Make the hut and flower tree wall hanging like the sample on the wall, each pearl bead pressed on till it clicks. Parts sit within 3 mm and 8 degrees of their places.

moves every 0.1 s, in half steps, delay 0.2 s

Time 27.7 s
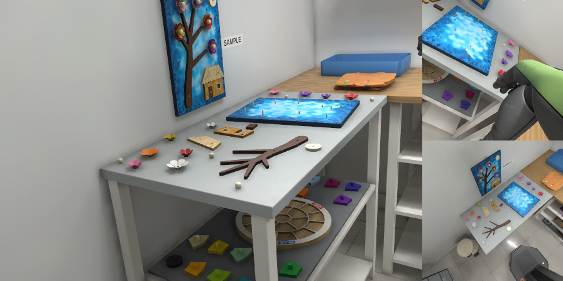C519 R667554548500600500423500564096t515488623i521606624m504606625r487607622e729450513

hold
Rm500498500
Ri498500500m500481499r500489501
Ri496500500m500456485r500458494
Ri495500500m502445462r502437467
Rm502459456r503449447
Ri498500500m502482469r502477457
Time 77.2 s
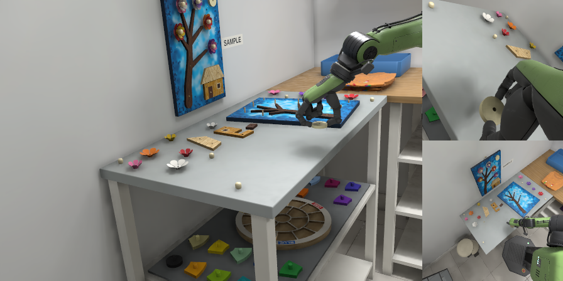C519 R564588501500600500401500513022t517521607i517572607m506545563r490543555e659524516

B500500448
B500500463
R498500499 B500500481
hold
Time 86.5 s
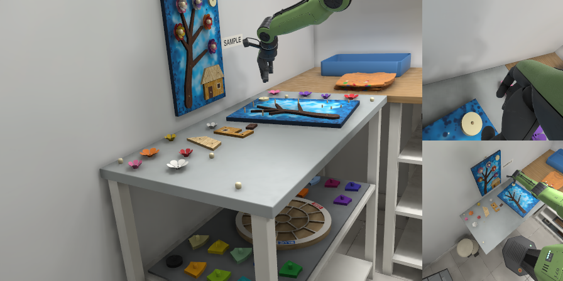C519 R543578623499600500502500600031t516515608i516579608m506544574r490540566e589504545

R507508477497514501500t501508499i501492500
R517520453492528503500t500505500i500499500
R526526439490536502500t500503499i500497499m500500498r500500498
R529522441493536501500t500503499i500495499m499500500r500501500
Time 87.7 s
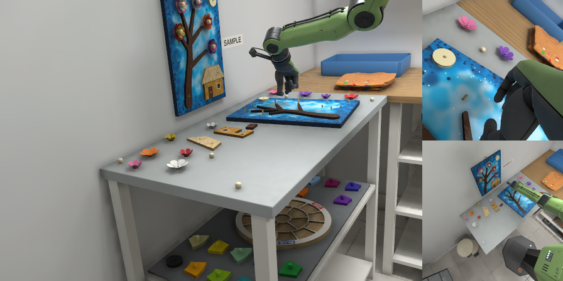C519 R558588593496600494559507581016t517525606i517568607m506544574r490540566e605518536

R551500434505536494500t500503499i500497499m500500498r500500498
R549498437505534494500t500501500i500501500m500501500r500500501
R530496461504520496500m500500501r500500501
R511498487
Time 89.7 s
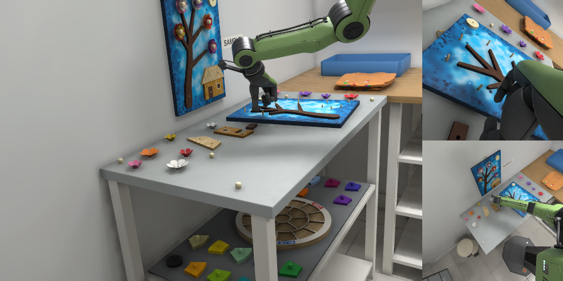C519 R529587552500600500559500581014t517526606i517568607m506543575r490540566e589524523

B500500549
B500500536
R501500502 B500500522
hold
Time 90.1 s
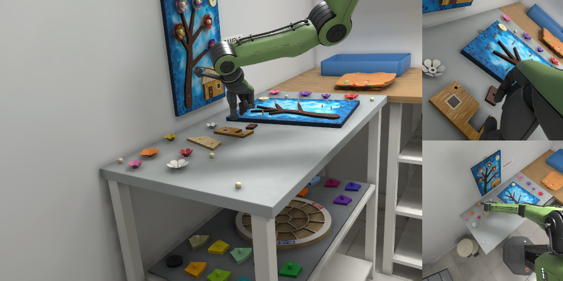C519 R512587535500600500544500590014t517526606i517568607m506543575r490540566e574524516

R503500501
hold
R500500500
hold
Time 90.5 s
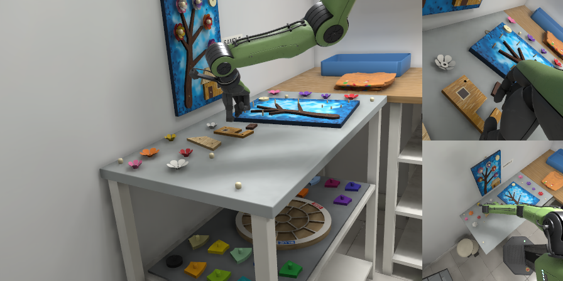C519 R510587532500600500542500591014t517526606i517568607m506543575r490540566e571524514

hold
R499510498500514500500
R499522498502528499500
R499536498502532499500
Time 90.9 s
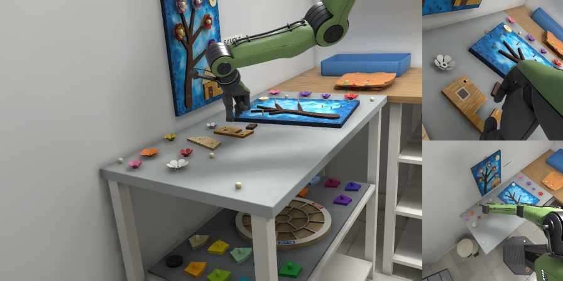C519 R510588533500600500543500590014t517526606i517568607m506543575r490540566e572524514

R497546499500530500500
R499544498500522500500
R502532499498512501500
R503522501498506501500
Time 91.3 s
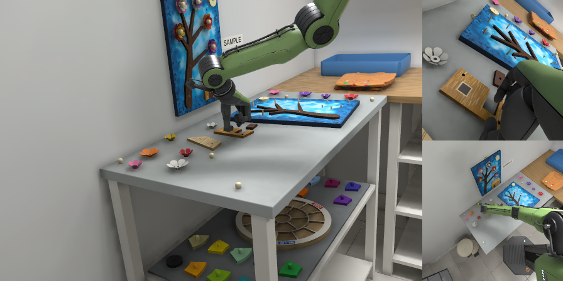C519 R509596532501600500562499579014t517526606i517568607m506543575r490540566e564524509

R500516500t500504500i500496500
R499510498t500505500
Ri500496500
Ri500496500
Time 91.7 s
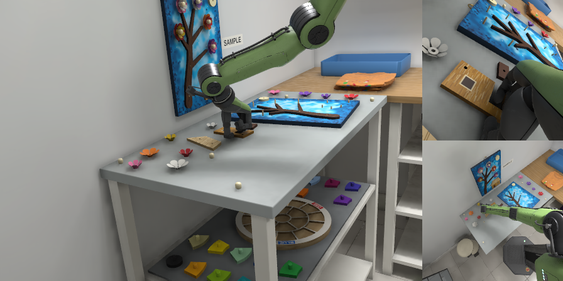C519 R509601532500600500565500576011t517528606i517566607m506543575r490540566e560524506

Ri500496500
Rt500501500i500496500
Rt500502500i500496500
Rt500503500i500496500
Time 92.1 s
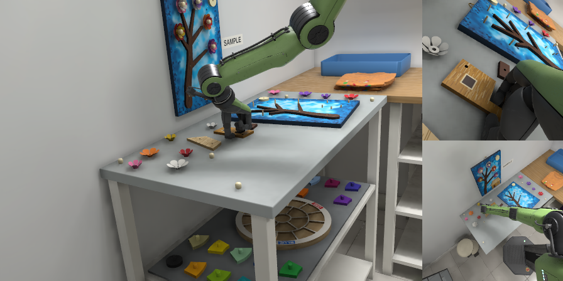C519 R509601532500600499565500576006t517531606i518562607m506543575r490540566e560524506

Rt500499500i500499500
R500500500t501503498i501497498m500500498r500500499
R498490501500496500500t501507496i501493496m500500497r500500497
R496478498500490500500t501510495i501492495m500500497
R491464487499492503500t501508496m500500497r500500497
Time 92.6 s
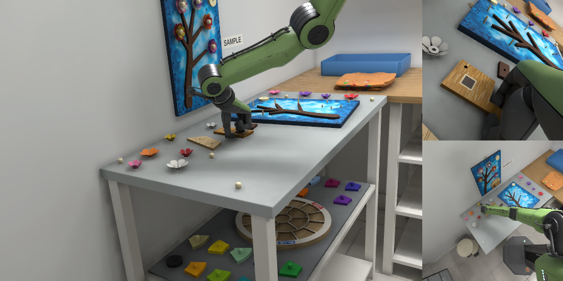C519 R509601532500600499565500576004t517532606i518560608m506543574r490540566e560524506

R485458474t501509496i502490496m500500497r500500497
R478472464498512501500m500500497
R476490456500526500500m500500497r500500497
R475498452500532500500i502490495m500500497r500501497
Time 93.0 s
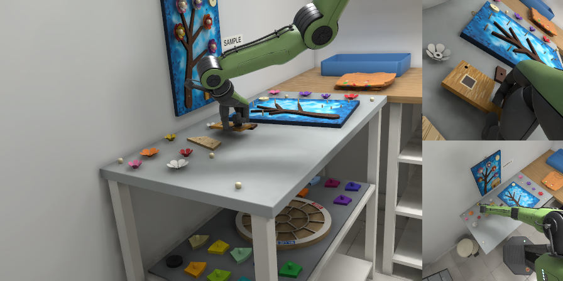C519 R508594530499600499561501579003t518533606i518560607m506543570r490540562e563524507

R476498449502534499500
R477494443501534497500t501510495m500500497r500501498
R476490439502532496500
R476484432503532493500
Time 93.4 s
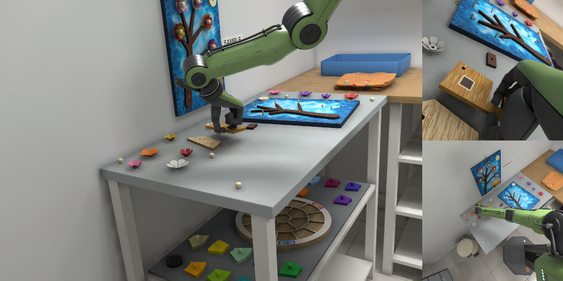C519 R502593520499600500577501564003t518533606i519559608m506543566r490541558e553522500

R476478427503532493500m500501498r500501499
R475470423504530492500
R479468425506528491500
R487478451504518495500
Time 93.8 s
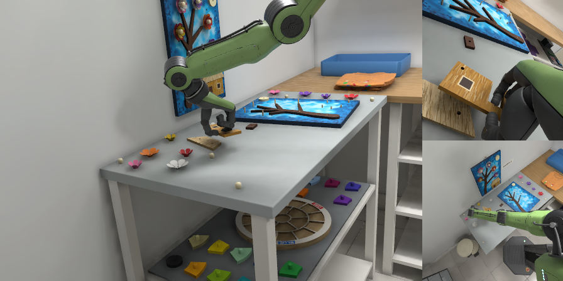C519 R498590506503600501590497544003t518533606i520559608m506543564r490542557e541517489

R495490482
hold
hold
hold
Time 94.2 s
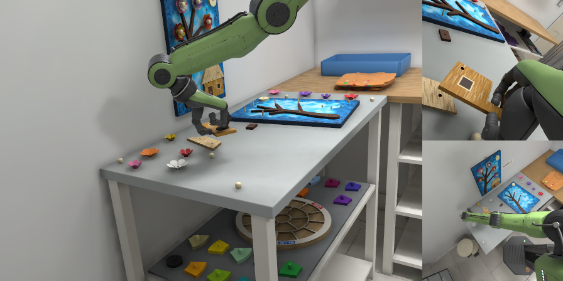C519 R495585495507600504595492531003t518533606i520559608m506544563r490542556e533511482

hold
hold
R500502500
hold
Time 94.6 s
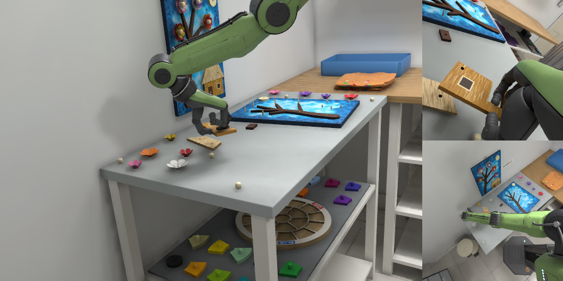C519 R495585496507600504595492531003t518533606i520559608m506544563r490542556e533511482

hold
hold
R511508517503498501500
R521518534
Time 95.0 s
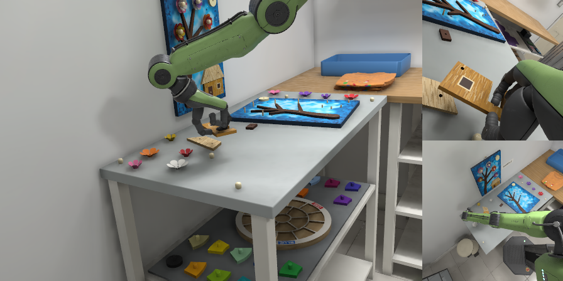C519 R495585496507600504595492531003t518533606i520559608m506544563r490542556e533511482

R519516528503498501500
R507506510
hold
Rt502509496i501490494m500501500r500501499
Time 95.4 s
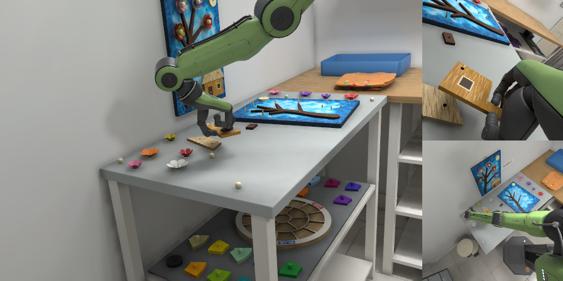C519 R498588501507600505594492532003t518533606i520559608m506544563r490542556e536513485

hold
B500500495
B500500486
B500500474
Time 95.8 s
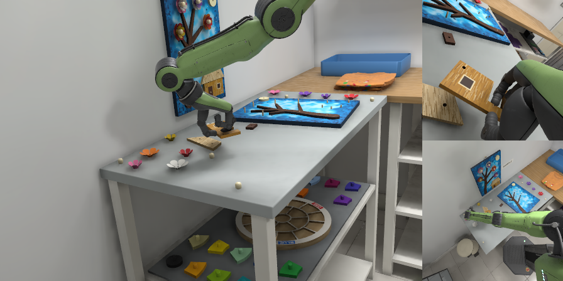C519 R498588500507600505594492532003t518533606i520559608m506545563r490543556e537514485

B500500464
R500500503 B500500454
B500500446
R501498502 B500500439
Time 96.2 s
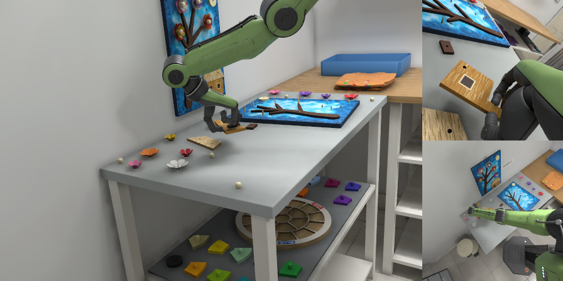C519 R503588510507600505597492524003t519533606i520559608m506545563r490543555e540514491

B500500432
R501500501 B500500426
B500500422
B500500420
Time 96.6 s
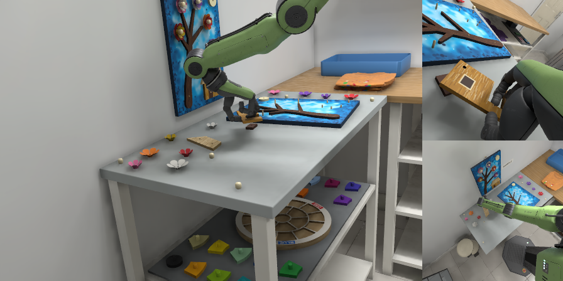C519 R516588529508600504599492509003t519533606i520559608m506545563r490543555e550514504

B500500418
B500500418
B500500420
B500500423
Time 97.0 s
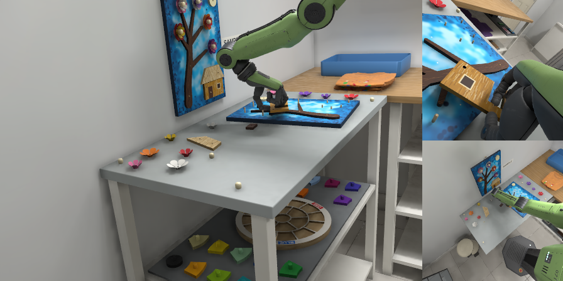C519 R544588554508600501598492482003t519533606i520559608m506545563r490543555e568514519

B500500427
B500500433
B500500439
B500500447
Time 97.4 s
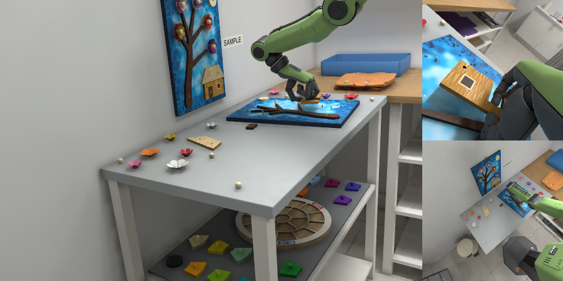C519 R568588567508600500593492463003t519533606i520559608m506545563r490543555e587514530

B500500456
R498498498 B500500466
B500500475
B500500486
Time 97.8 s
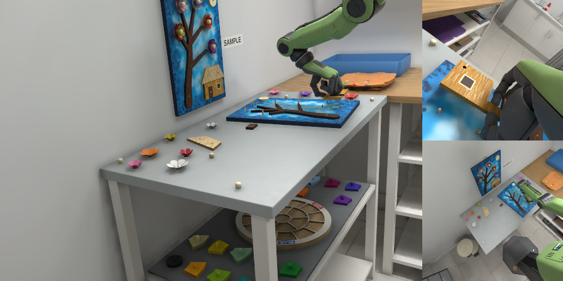C519 R591588574508600498585492448003t519533606i520559608m506545563r490543555e602514534

R498500498
hold
hold
hold
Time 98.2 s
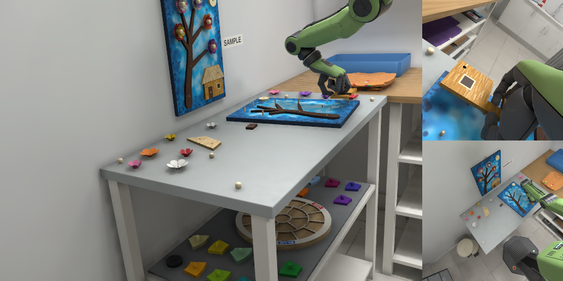C519 R596588575508600498583492444003t519533606i520559608m506545563r490543555e607514535

hold
R490514493500494506500
R481526489501488510500
R485526489502492508500
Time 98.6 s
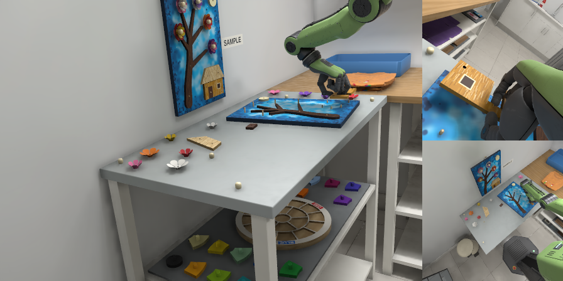C519 R595588575508600498583492445003t519533606i520559608m506545563r490543555e607514535

R494518496502496504500
R500510500
hold
hold
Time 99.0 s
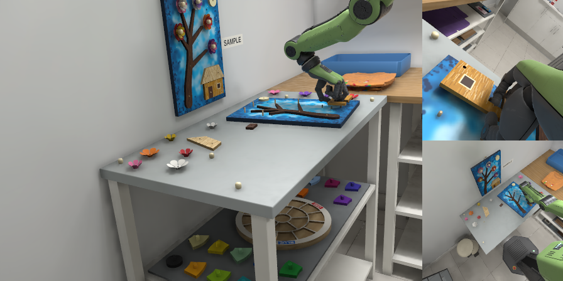C519 R593593573502600499586497449003t519533606i520559608m506545563r490543555e606515533

hold
hold
R500500502
hold
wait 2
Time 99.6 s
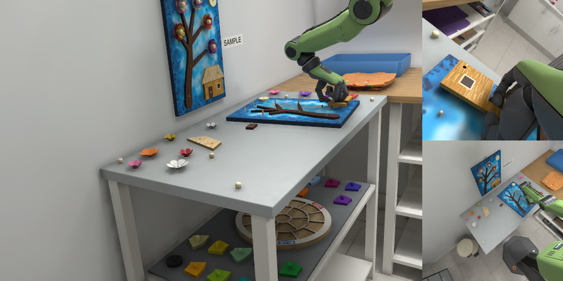C519 R593593573502600499586497449003t519533606i520559608m506545563r490543555e606515533

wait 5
R500502500
R500504500e498502502
R500506500e498506502
R500506500e500508500
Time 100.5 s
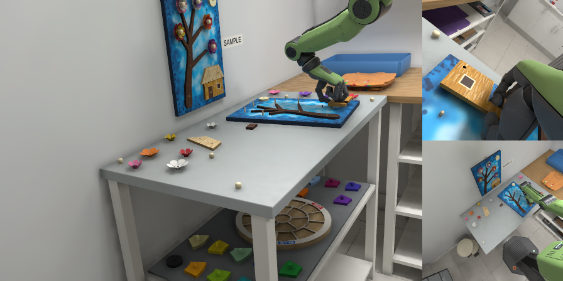C519 R593594574502600499586498449003t519533606i520559608m506545563r490543555e606515533

R500504500e500506500
R500504500e500504500
hold
hold
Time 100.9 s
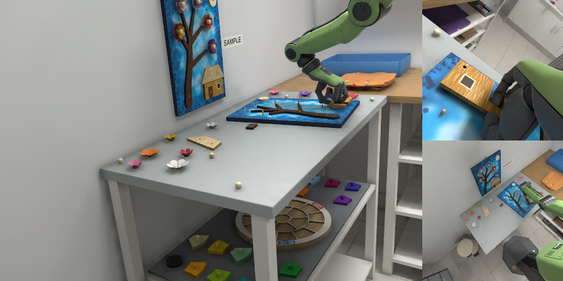C519 R593595574502600499586497449003t519533606i520559608m506545563r490543555e606516533

hold
Rt500505498i500495497
Rt500499500i500499500
Rt500498500i500501500
Rt500497500i500503500
Rt500496500i500504500
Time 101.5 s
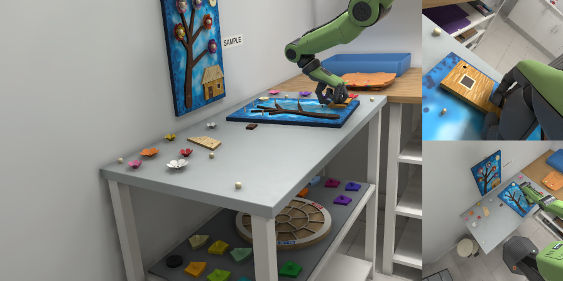C519 R593595574502600499586498449004t519533606i519559608m506545563r490543555e606516533

Rt500497500
Rt499500500i499503500m500499505r500498504
Rr500499505
R500492498m500499505r500498505
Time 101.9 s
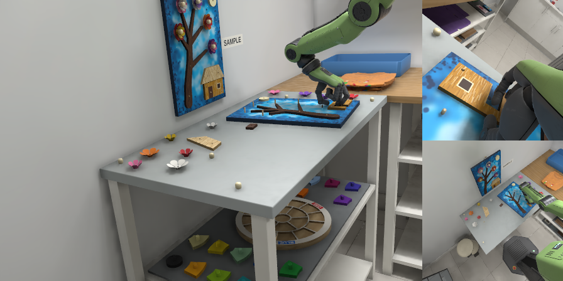C519 R593595574502600499586497449010t519529606i519563608m506545563r490543555e606516533

R500476498500496500500
R508464506498500496500m500500503r500499503
R521464519497512488500i499500500m500500504r500499503
R540470535501518486500t499492500i498507499m500500504r500500504
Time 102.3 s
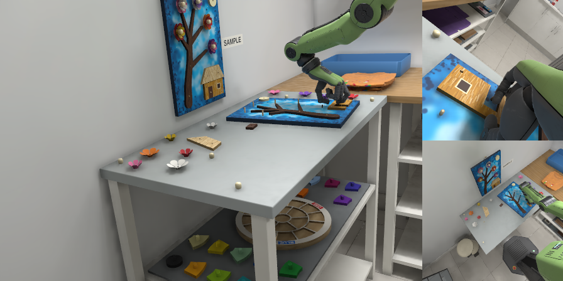C519 R593593574503600499587497450009t518530606i518565608m506544568r490541561e608518532

R563482544507512488500m500500503r500500503
R583488549512502493500i499506500m500500502
R589486548516494495500
R591482546516490495500
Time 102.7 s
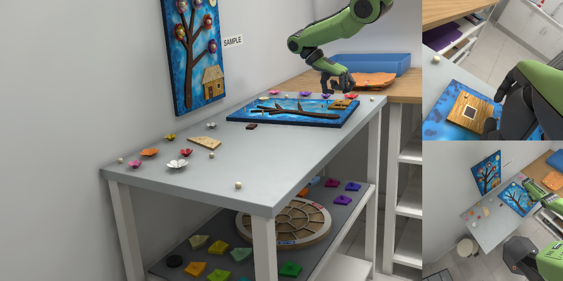C519 R601587580511599500582491443017t517524606i517570607m506544573r490540565e610514537

R591480544516488493500
R590476540515486491500
R590470536513484491500
R590462530513480489500
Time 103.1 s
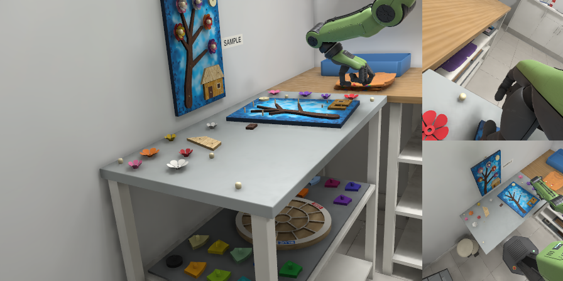C519 R618584589514599510584494446020t517522606i517572608m506544574r490540566e626518538

R591458526511476487500
R585454521509474485500
R581452517507472482500
R573452511503472480500
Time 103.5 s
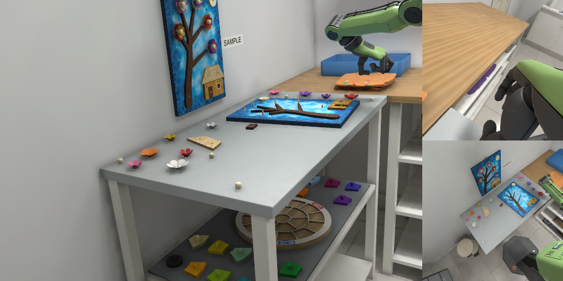C519 R637577597519596522590492457020t517522606i517572608m506544574r490540566e645519537

R566454504499472480500
R554460501497470482500
R542470505497468484500
R530476508497468488500
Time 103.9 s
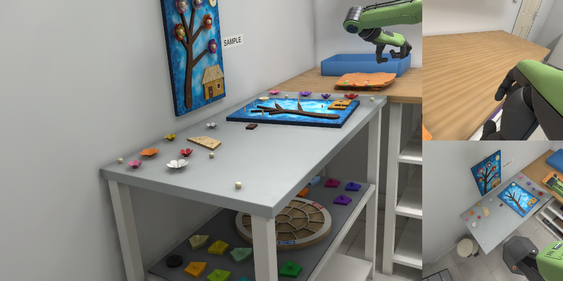C519 R656566601526592530596480479020t517522606i517572608m506544574r490540566e663514535

R519482509497466490500
R512488507495466492500
R508492506495466492500
R506496506493466492500
